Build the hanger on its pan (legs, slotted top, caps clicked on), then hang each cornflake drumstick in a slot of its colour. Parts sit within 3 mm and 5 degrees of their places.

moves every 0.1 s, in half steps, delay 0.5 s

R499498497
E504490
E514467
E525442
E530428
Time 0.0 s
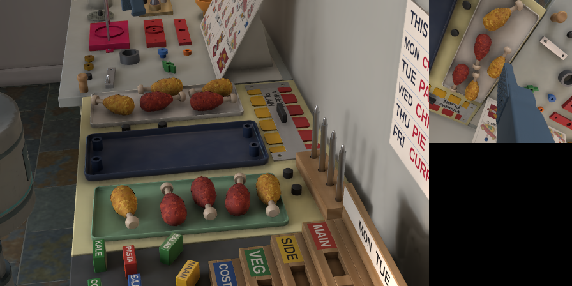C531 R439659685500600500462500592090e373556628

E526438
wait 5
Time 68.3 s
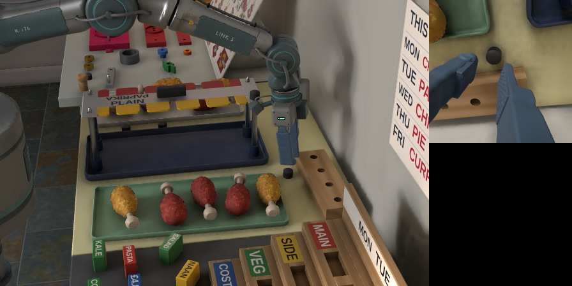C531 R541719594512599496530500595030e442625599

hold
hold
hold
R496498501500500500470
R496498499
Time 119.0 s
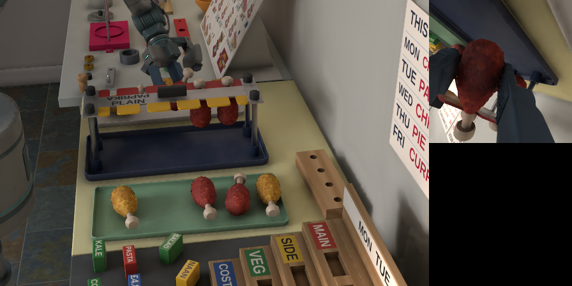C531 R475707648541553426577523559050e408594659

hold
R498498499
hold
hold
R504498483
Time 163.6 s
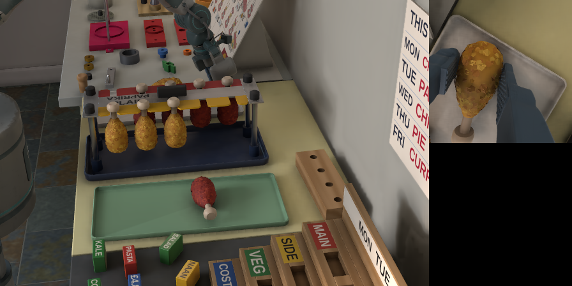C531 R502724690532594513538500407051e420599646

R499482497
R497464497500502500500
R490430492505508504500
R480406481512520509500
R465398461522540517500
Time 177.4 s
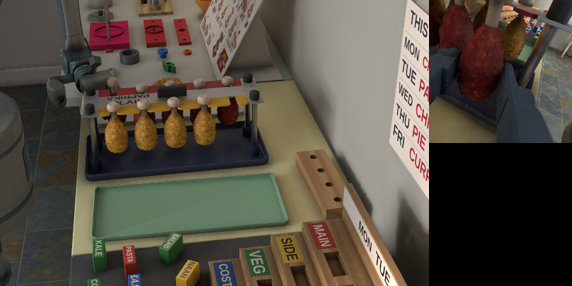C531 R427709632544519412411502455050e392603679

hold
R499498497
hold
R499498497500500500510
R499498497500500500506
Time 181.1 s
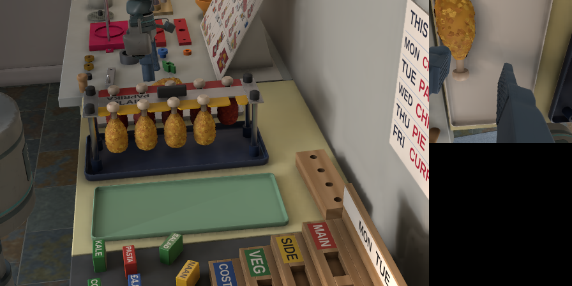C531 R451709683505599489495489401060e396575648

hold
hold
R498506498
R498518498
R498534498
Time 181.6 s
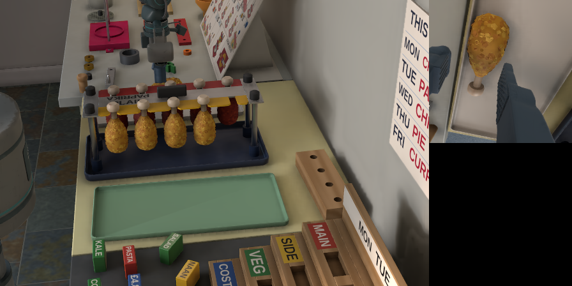C531 R457714691501600500516499401060e403582650

R501544496
R500540498
R500528500500500500485
R498512502
hold
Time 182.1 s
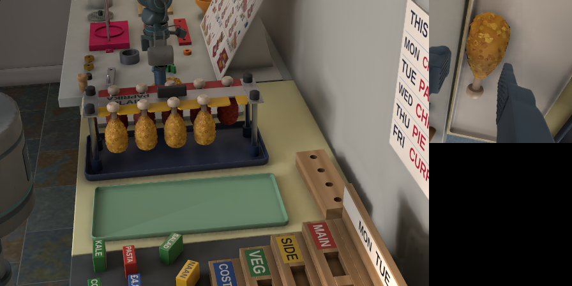C531 R456717690500600500516500401060e404583650

R498496500
hold
hold
hold
R498496498500500500493
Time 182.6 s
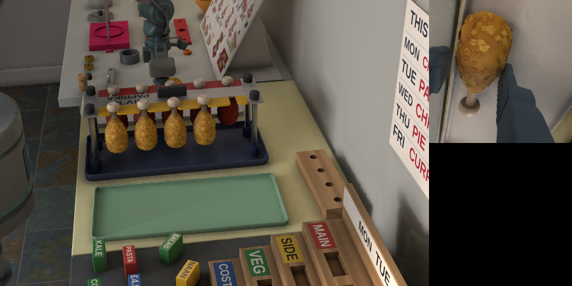C531 R457725691500600500516500401055e408588653

R498496498500500500504
hold
hold
hold
hold
hold
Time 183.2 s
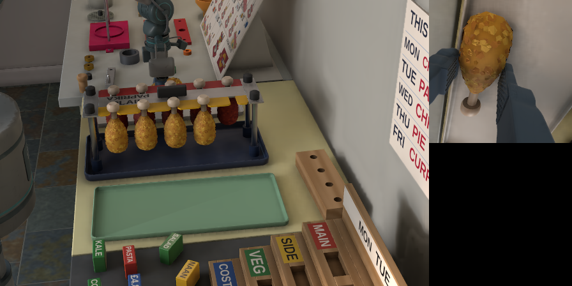C531 R456725691500600500516500401050e408588653

hold
R498480500
R498460498502502500500
R502428488504506501500
R504406472506512503500
R509390451511524506500
R512390431515536510500
R518396415517544513500
R521404406520548516500
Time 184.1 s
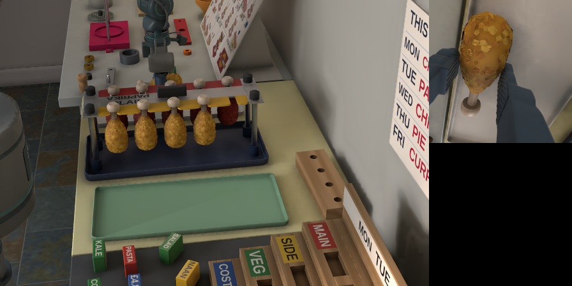C531 R456720691500600500515500401050e406586652

R526414401523552516500
R531420399527552516500
R539426398529552515500
R548430399533550514500
R557436399539550513500
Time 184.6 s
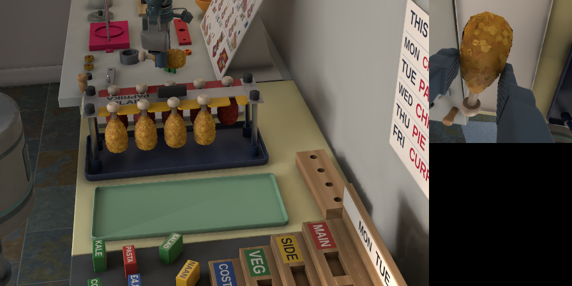C531 R460694676495599513487512402050e399570635

R560442399544548512500
R565448399548546514500
R569458399551544517500
R570478397555542521500
R569500395557538525500
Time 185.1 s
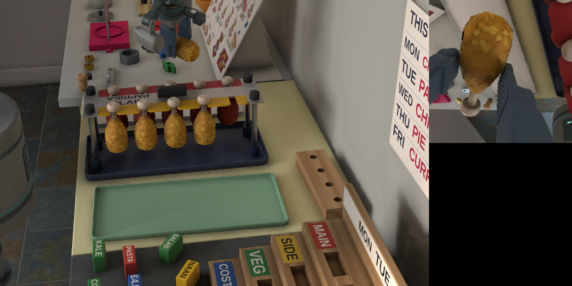C531 R470675650494591542443531424050e396563613

R560530399557532530500
R551556406556526533500
R540580421551518535500
R531596432545512533500
R522606449541506532500
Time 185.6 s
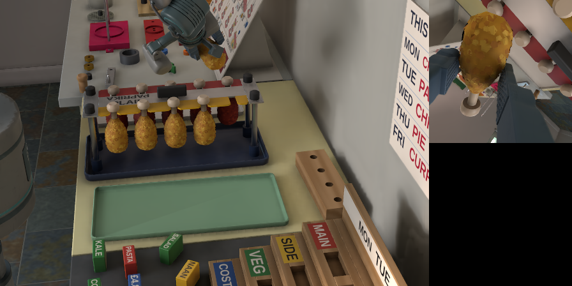C531 R487665623506563577415543471050e405569592

R519606464539504531500
R512590494533502526500
R504568522524502521500
R497538543513502513500
R494516541
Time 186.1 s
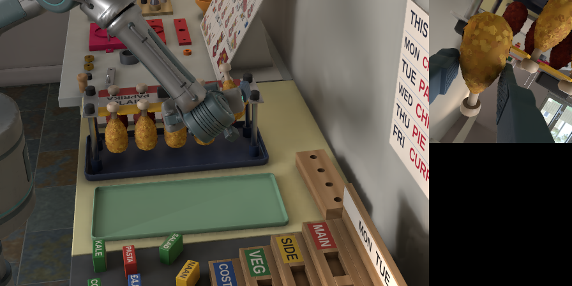C531 R500683601508526596402521502050e426601569

R494500525500500500500
hold
hold
hold
hold
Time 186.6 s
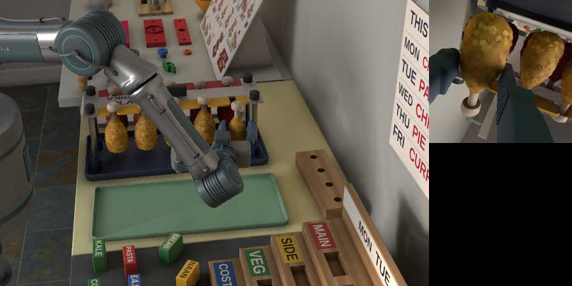C531 R502702603506505600400502506050e436631563

hold
R495498503
R495498505
hold
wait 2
R493494515
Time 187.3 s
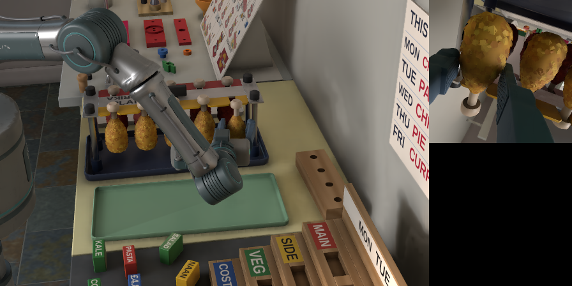C531 R502702605506505600400502506050e436630565

R491494529
R491494541
R492496541
R493500535
R494502525
R494502513
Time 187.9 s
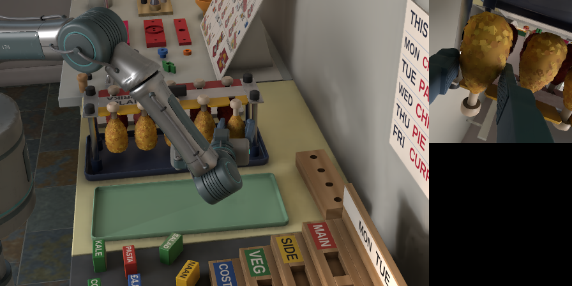C531 R501702606506505600400502506050e436630566

hold
hold
hold
R498496502500500500510
R498496502500500500507
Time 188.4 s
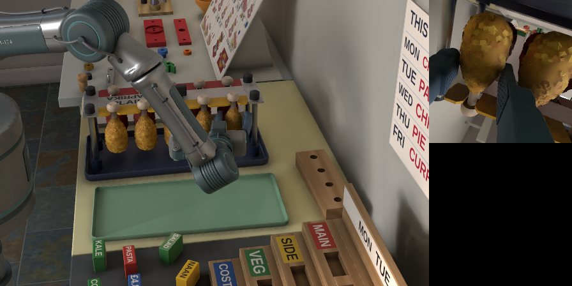C531 R500702615506505600400502506050e437627570

hold
hold
hold
hold
hold
hold
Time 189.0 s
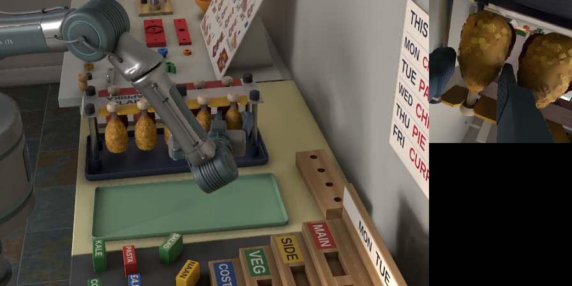C531 R500702615506505600400502506058e437627571

hold
hold
hold
hold
R496494501
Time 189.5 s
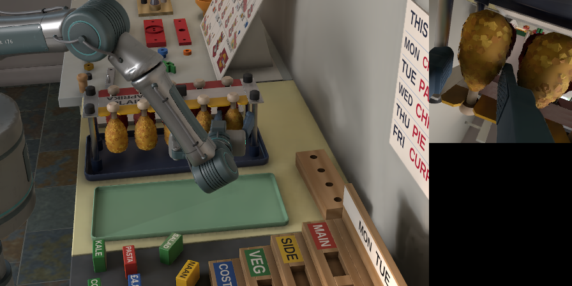C531 R500702615506505600400502506057e437627571

R492492497
R493492481
R494494463500500500512
R493494446498500502500
R489488440495500505500
R482466451485500520500
R473442472473500535500
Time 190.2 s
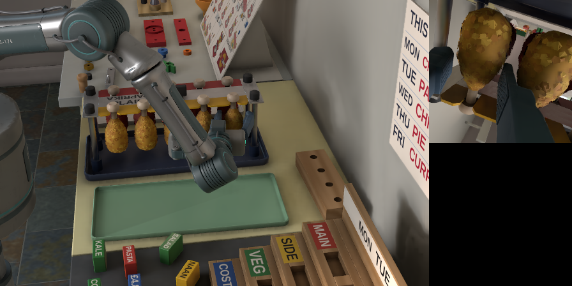C531 R500702615506505600400502506057e437626570

R465418496461504547500
R458408510454508553500
R455406517447512551500
R451412518444516544500
R448424515442520528500
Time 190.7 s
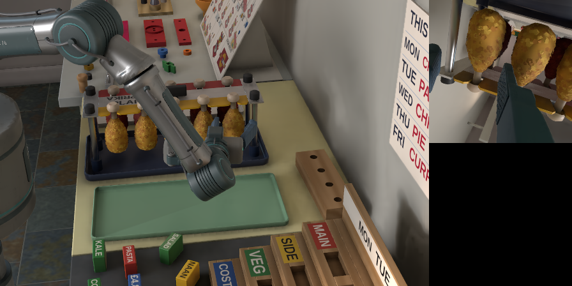C531 R498699602506510599400496506069e434623564

R444438508440520516500
R438454500435518505500
R433466494431516503500
R431474489429516508500
R431478485430518513500
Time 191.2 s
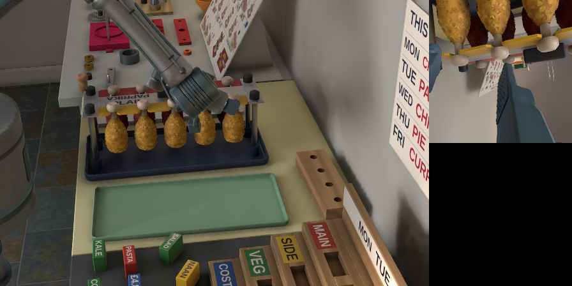C531 R488678604502550587412461525069e417586574

R437482485436520516500
R444486485444518517500
R459488487458514514500
R473492491472510509500
R486496495486504506500
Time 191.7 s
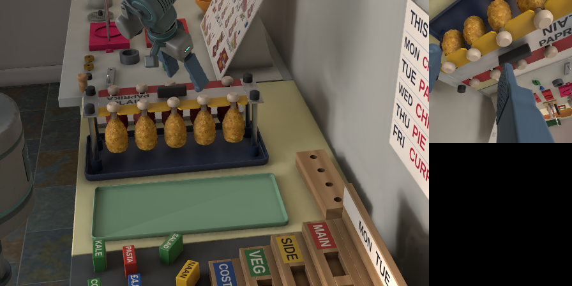C531 R472667604509589544422479559069e388559593

R491498498
R496498499499500502500
hold
hold
R489502509500492500467
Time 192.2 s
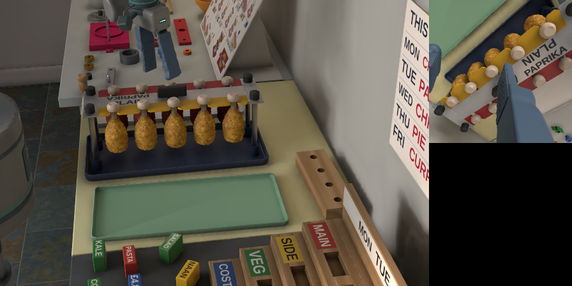C531 R461664600502600502434500575069e376553602

R479508518500482500500
R461516532500466500500
R444522546500450500500
R429530558500436500500
R421534565501428502500
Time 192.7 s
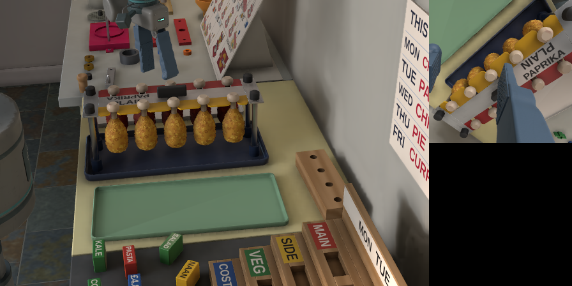C531 R460664600501600500434501575069e376553602

R419528568501424502500
R420520565503426501500
R429516556502436501500
R444516544502450502500
R468522528500470500500
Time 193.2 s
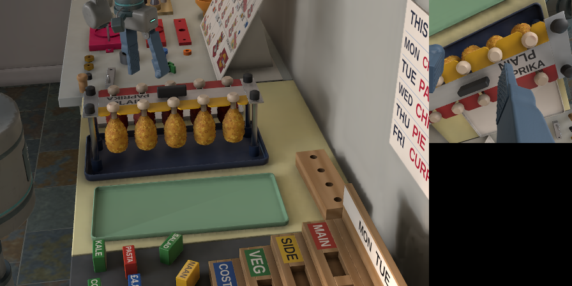C531 R450669609501600499412501548058e370552605

R485524513500488500500
R496516501
hold
R496498499502500500500
R496498499
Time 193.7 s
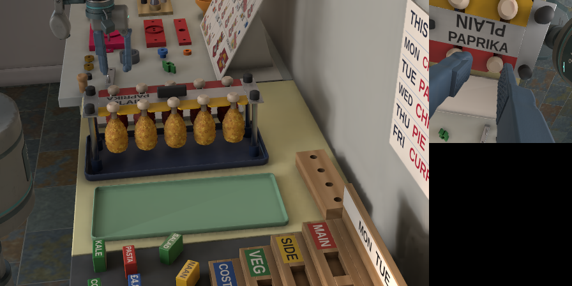C531 R432675624500600500400500491036e361550607

hold
hold
R498508500
R498520500
R498536498
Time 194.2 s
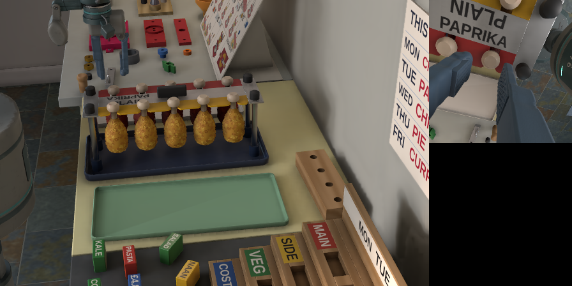C531 R430679625500600500401500485036e362550608

R500544498
R502540498
R502528500
R500512500
hold
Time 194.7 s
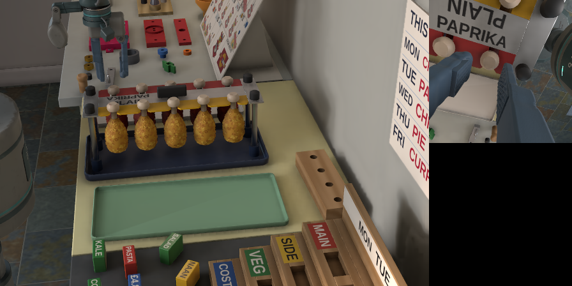C531 R430681625500600501401500485036e364550608

hold
R498498500498500500487
hold
R498498500
hold
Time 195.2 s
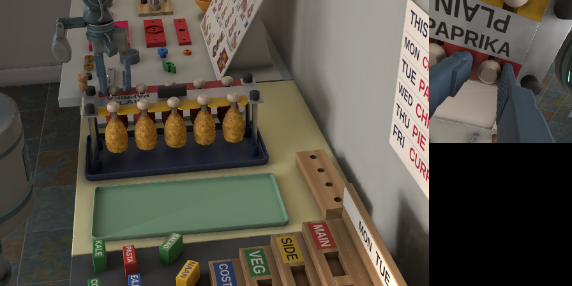C531 R431690625500600500401500485036e372552610

hold
hold
hold
hold
R498498498
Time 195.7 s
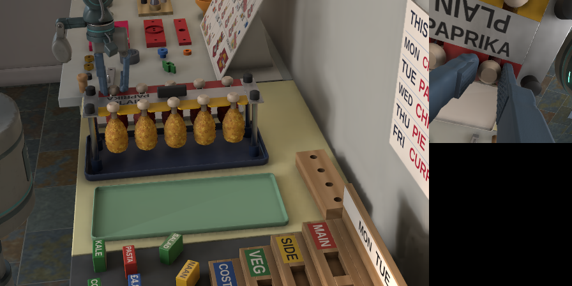C531 R431690625500600500401500485027e372552610

hold
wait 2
R498494500
R498492500
hold
R494496499
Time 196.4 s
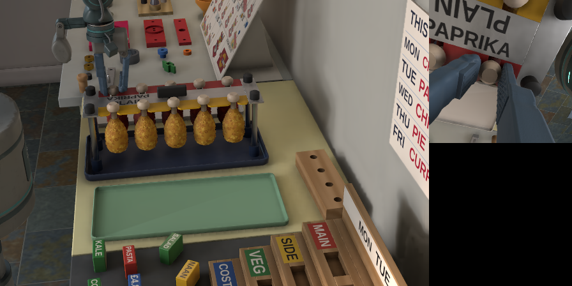C531 R431690625500600500401500485027e372552610

R494500499
R496502499
hold
R500498500500500500510
R498498500500500500508
hold
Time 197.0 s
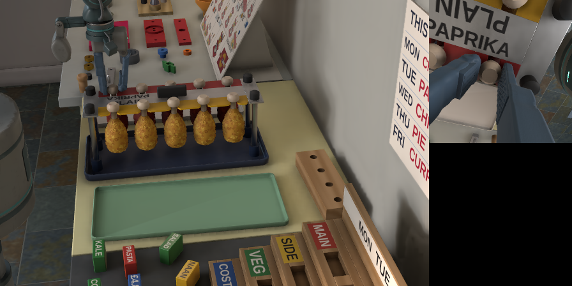C531 R430689625500600500401500485026e371552610

hold
hold
hold
hold
hold
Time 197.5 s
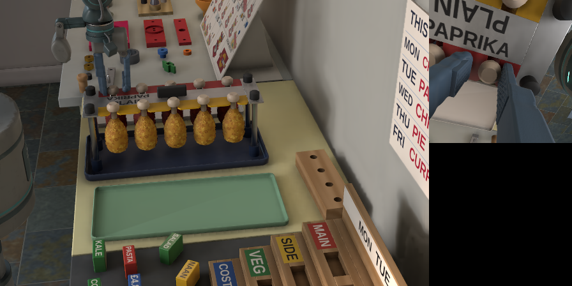C531 R430690625500600500401500485037e372552610

R496484497
R496466497500502500535
R501446494500506498500
R510438489500516500500
R530450474500536500500
R550470459500556500500
R565478447500572500500
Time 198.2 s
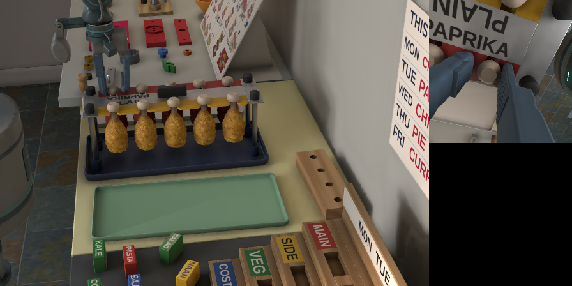C531 R430689625500600500401500485035e371552610

R569472443500578500500
R568462441500580500500
R567456442499580498500
R564456446499576498500
R557460453497568500500
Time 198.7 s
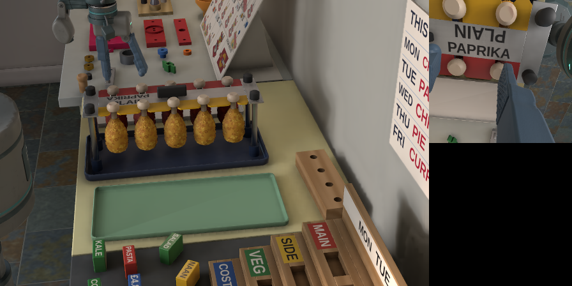C531 R436677620500600500400500509070e366551607

R542470466497550500500
R527480478498532499500
R509488489
hold
hold
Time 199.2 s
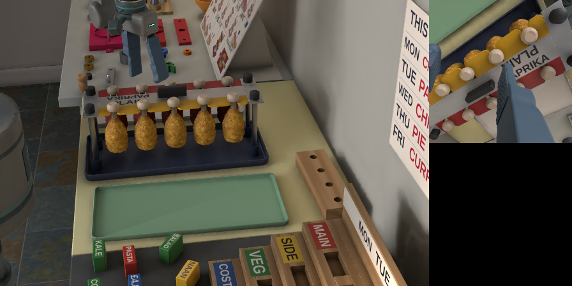C531 R454668605500600501430500571070e374553604

R499498502500500500500
R499498502
hold
hold
hold
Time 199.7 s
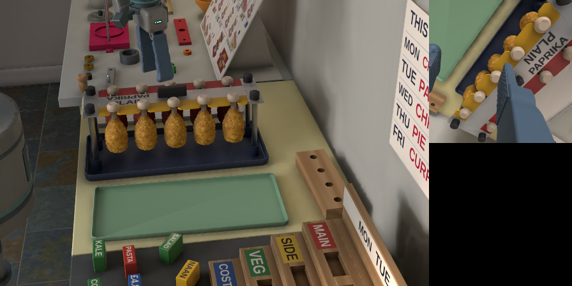C531 R460664599500600500451500587070e377554602

R495498502
hold
R496498502
hold
hold
hold
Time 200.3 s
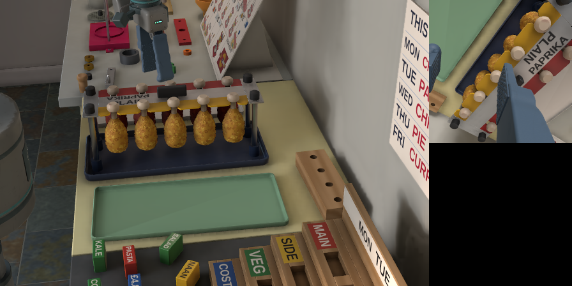C531 R461664600500600500451500587070e377554602

hold
hold
hold
hold
hold
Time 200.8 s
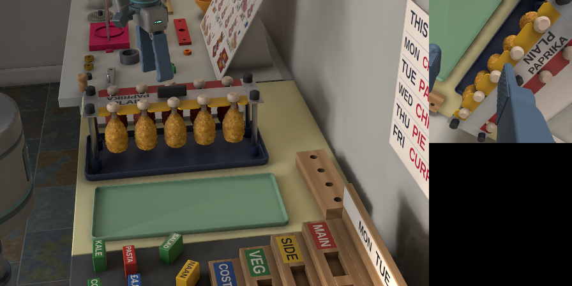C531 R460664600500600500451500587070e377554602

hold
hold
hold
hold
hold
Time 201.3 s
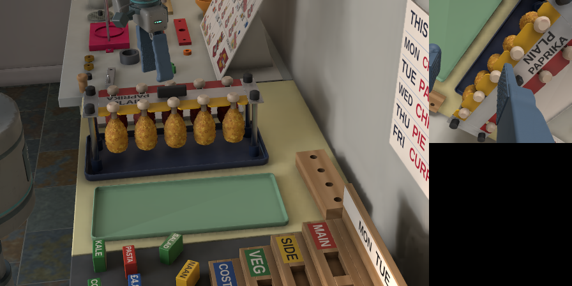C531 R460664600500600500451500587070e377554602

done
